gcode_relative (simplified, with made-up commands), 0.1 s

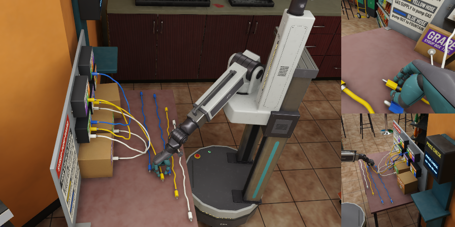R 458 412 770, -15 26 -95, 97 21 -9, 23, tips 15 29 122, 24 67 123, 6 67 123, -9 32 78, -18 32 71. Base. Camera 460 1419 2095, -2 -75 -66, -100 -3 6

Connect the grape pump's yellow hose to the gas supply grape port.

G91 G1 X0.0 Y-0.6 Z-0.4 A0.0 B0.0 C0.0 S23.0
